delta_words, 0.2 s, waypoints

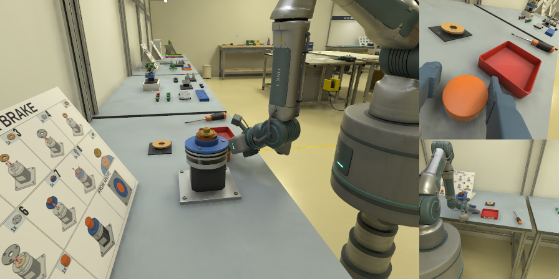R 45 353 777, -53 50 68, 78 -3 63, 76. Base. Camera 376, 0 38 92, 100 0 0

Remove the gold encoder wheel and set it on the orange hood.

R up 3 tipaway 0 B500500500
